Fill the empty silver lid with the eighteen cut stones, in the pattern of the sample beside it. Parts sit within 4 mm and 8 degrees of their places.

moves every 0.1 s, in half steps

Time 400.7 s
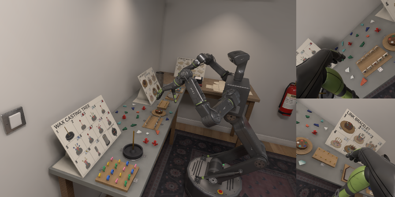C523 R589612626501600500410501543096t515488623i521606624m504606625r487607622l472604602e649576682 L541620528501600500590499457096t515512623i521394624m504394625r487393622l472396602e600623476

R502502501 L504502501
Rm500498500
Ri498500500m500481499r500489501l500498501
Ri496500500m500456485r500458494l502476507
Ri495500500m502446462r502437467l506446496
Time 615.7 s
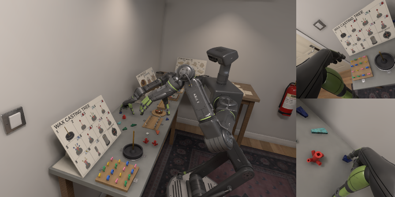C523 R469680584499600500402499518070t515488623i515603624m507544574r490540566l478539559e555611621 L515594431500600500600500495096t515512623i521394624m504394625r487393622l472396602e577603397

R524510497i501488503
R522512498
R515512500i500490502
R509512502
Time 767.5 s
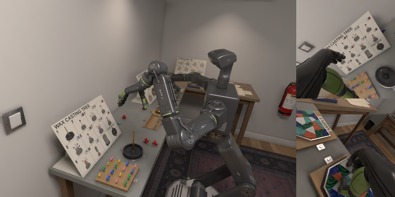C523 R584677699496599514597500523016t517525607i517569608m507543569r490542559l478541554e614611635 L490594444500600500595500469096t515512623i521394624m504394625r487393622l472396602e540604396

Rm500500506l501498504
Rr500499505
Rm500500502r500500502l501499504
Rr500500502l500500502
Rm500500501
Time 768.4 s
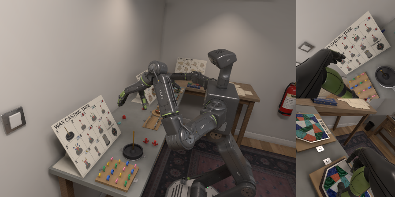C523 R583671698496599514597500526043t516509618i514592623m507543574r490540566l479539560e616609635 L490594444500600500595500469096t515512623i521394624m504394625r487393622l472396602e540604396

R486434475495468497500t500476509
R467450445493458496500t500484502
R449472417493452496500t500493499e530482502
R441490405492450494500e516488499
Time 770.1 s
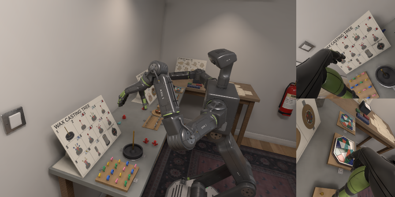C523 R560662662500600500556500583071t515488623i515604624m507543574r490540566l479539560e622603636 L490594443500600500595500470096t515512623i521394624m504394625r487393622l472396602e541604395

B503521536
B503530550
B503535558
B503534557
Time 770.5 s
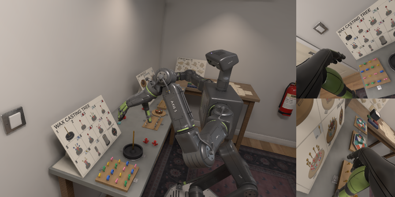C523 R530662637500600500542500591071t515488623i515604624m507543574r490540566l479539560e599603624 L495594409500600500599500485096t515512623i521394624m504394625r487393622l472396602e552604373

B503529549
B502521535
B501510517
hold
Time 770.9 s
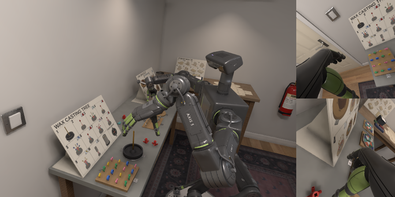C523 R516661621500600500534500594071t515488623i515604624m507543574r490540566l479539560e582603612 L502594391500600501600500494096t515512623i521394624m504394625r487393622l472396602e563604358

hold
hold
hold
hold
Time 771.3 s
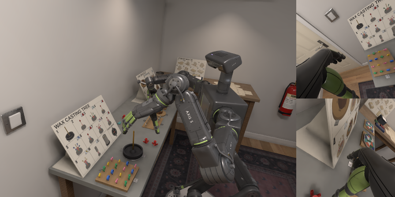C523 R516662623500600500534500594071t515488623i515604624m507543574r490540566l479539560e582603612 L501594393500600500600500494096t515512623i521394624m504394625r487393622l472396602e563604358

hold
hold
hold
R490502488500492500500
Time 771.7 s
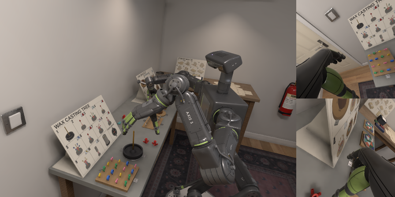C523 R516662622500600500534500594071t515488623i515604624m507543574r490540566l479539560e582603612 L501594392500600500600500494096t515512623i521394624m504394625r487393622l472396602e563604358

R477502469500484500500
R463500450500474500500
R451500437500466500500
R440500423500458500500
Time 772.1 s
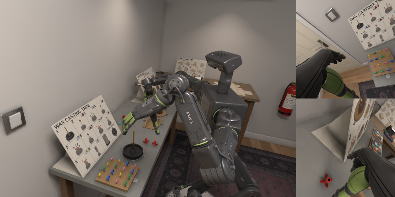C523 R506662610500600500512500599071t515488623i515604624m507543574r490540566l479539560e577603610 L501594392500600500600500494096t515512623i521394624m504394625r487393622l472396602e563604358

R433500413501452502500
R428500410501450502500e448490471
R428500410500452500500e444488466
R430500410500452500500e449494467
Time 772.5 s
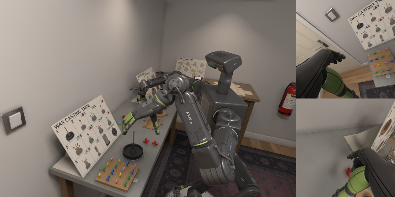C523 R490662590501600500475500597071t515488623i515604624m507543574r490540566l479539560e565602603 L501594392500600500600500494096t515512623i521394624m504394625r487393622l472396602e563604358

R430502410501450502500e450494462
R429500412501450502500
R431500412500450500500
R428498410499452502500
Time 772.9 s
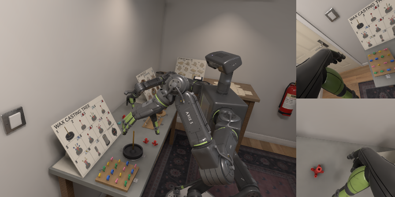C523 R474662570501600500440500580071t515488623i515604624m507543574r490540566l479539560e554602594 L501594392500600500600500494096t515512623i521394624m504394625r487393622l472396602e562604358

R428502410499450502500
R431502412501450502500e456496448
R431502412501452502500
R431510414499452502500
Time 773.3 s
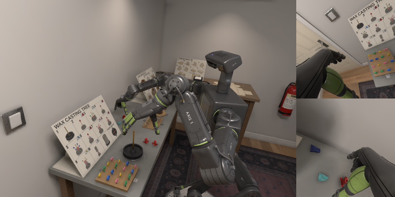C523 R458662550501600500415500552071t515488623i515604624m507543574r490540566l479539560e543603582 L501594392500600500600500494096t515512623i521394624m504394625r487393622l472396602e563604358

R435524419498452501500
R446540436501456502500
R463552457499464502500
R481550478499476502500
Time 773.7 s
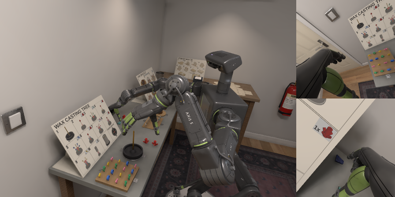C523 R447671536501600500403501524071t515488623i515604624m507543574r490540566l479539560e537609571 L501594392500600500600500494096t515512623i521394624m504394625r487393622l472396602e563604358

R496542495499486502500
R501524504499492502500
R502508506
R503502503500500500500e497490497
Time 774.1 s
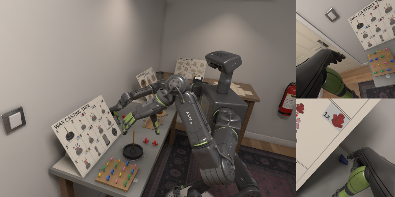C523 R447675536500600500402500518071t515488623i515604624m507543574r490540566l479539560e537612570 L501594392500600500600500493096t515512623i521394624m504394625r487393622l472396602e563604358

hold
hold
hold
hold
R504502505
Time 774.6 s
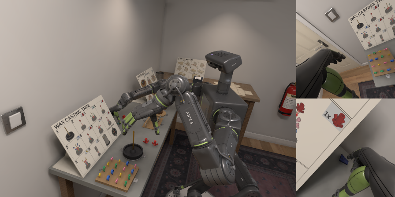C523 R447675536500600500402500518071t515488623i515604624m507543574r490540566l479539560e537611570 L501594392500600500600500494096t515512623i521394624m504394625r487393622l472396602e563604358

hold
hold
hold
R501504502
R500508500
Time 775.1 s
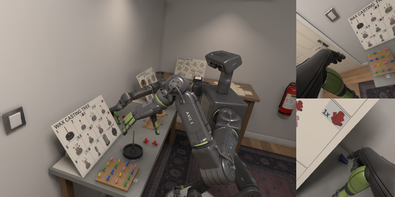C523 R447676537500600500402500519071t515488623i515604624m507543574r490540566l479539560e537612570 L501594392500600500600500494096t515512623i521394624m504394625r487393622l472396602e563604358

R501510496
R500510494
R501510498
R501512502
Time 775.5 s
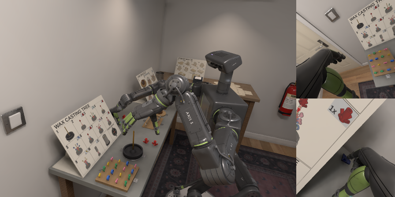C523 R447678536500600500402500518071t515488623i515604624m507543574r490540566l479539560e536613569 L501594392500600500600500494096t515512623i521394624m504394625r487393622l472396602e563604358

R501512502
R502512501
R502512501
R502512501
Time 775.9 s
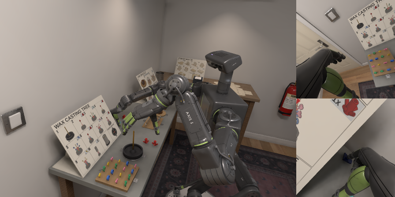C523 R446680536500600500402500518071t515488623i515604624m507543574r490540566l479539560e536614568 L501594392500600500600500494096t515512623i521394624m504394625r487393622l472396602e563604358

R502512501
R502500501
Ri501502499
hold
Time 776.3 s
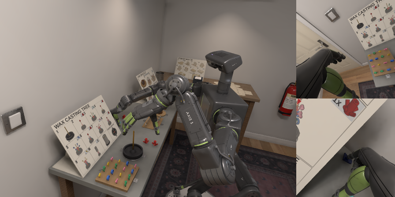C523 R446680536500600500402500518071t515488623i515604624m507543574r490540566l479539560e536614568 L501594392500600500600500494096t515512623i521394624m504394625r487393622l472396602e563604358

hold
hold
hold
Ri500504499
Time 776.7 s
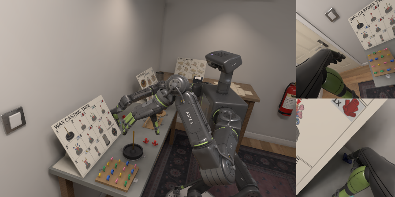C523 R446680536500600500402500519071t515488623i515603624m507543574r490540566l479539560e536614568 L501594392500600500600500493096t515512623i521394624m504394625r487393622l472396602e563604358

R502506501
R505508503i500504499
R509506504
R514504504
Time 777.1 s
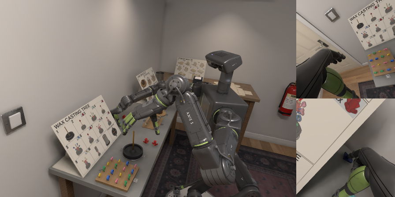C523 R447680536500600500402500518073t515488623i515608623m507543574r490540566l479539560e537615569 L501594392500600500600500494096t515512623i521394624m504394625r487393622l472396602e563604358

R520506505
R526506503i500499500
R528506504
R528506504499502498500i500497501
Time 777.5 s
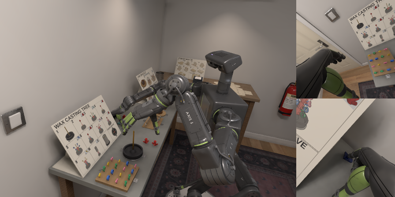C523 R452681536499600500402499519072t515488623i516607623m507543574r490540566l479539560e539614573 L501594392500600500600500493096t515512623i521394624m504394625r487393622l472396602e563604358

R528506504
R528506504
R528508504i500498501
R530508504
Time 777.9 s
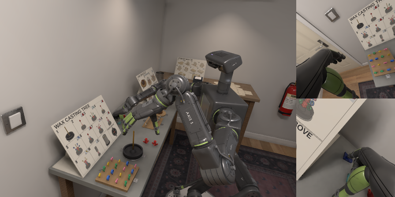C523 R457681536499600500402499519072t515488623i516607623m507543574r490540566l479539560e541614578 L501594392500600500600500494096t515512623i521394624m504394625r487393622l472396602e563604358

R530508504
R528508504
R528508504i500495501
R524508504i499495502
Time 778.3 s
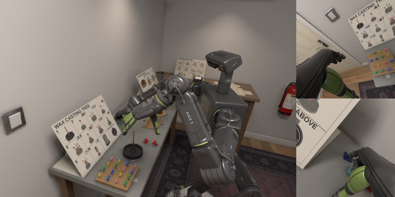C523 R463681537499600500402499519073t515488623i516609622m507543574r490540566l479539560e544614582 L501594392500600500600500494096t515512623i521394624m504394625r487393622l472396602e563604358

R515506502i499494502
Ri499493502
hold
Ri500493502
hold
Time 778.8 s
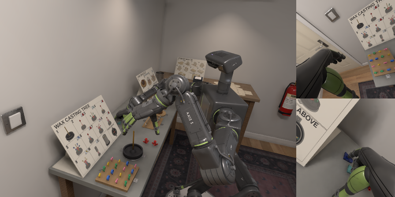C523 R463681537499600500402499519072t515488623i515607623m507543574r490540566l479539560e544614582 L501594392500600500600500494096t515512623i521394624m504394625r487393622l472396602e563604358

Ri501493503
hold
Ri501492503
hold
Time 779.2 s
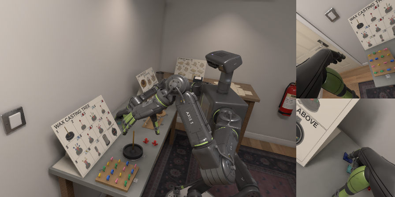C523 R463680537499600500402499519071t515488623i515605624m507543574r490540566l479539560e544614582 L501594392500600500600500494096t515512623i521394624m504394625r487393622l472396602e563604358

R502496501499500498500t500511501i500487502
R505484503499498498500
R520476513499492498500t500512500i500488499
R541470528499482498500t500510497i500490491
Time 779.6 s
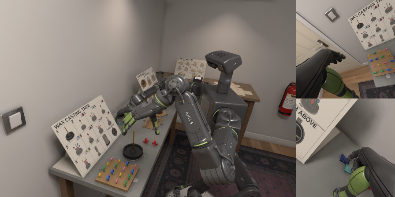C523 R466677539500600500401500515050t515501624i515590625m507543574r490540566l479539560e546612585 L501594392500600500600500493096t515512623i521394624m504394625r487393622l472396602e563604358

R563476544500472500500t500512490i500488484
R579488556500466500500t500513484i501489485
R589498564500464500500t500509486i500497492e589484576
R592500565500462500500t500504492i500497497e598478572
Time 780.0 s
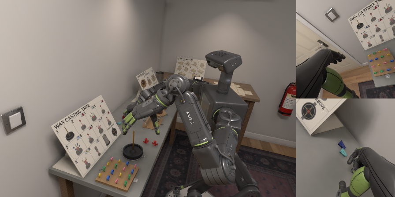C523 R484674551500600500401500489029t516516608i516578609m507543574r490540566l479539560e562609601 L501594392500600500600500493096t515512623i521394624m504394625r487393622l472396602e563604358

R593502563499462498500t500499500i500501500
R592504561499464498500t500504499i501495498m500500498r500500498l500501498
R583502557500466500500t500502499i500498499m499500500r499500500l500501500
R571504550500470500500t500504498i500496499m500500499r500500499l500500499
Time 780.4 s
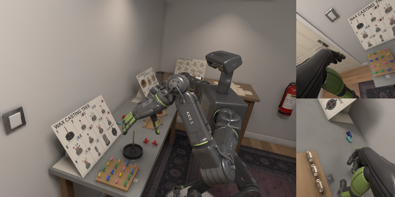C523 R503674564500600500407500464025t516518607i516574607m506543573r490540565l478540559e584607613 L501594392500600500600500494096t515512623i521394624m504394625r487393622l472396602e563604358

R557502538499476498500t500500499i500501500m500500501r500500501l500500501
R541502528499484498500
R523502516500490500500
hold
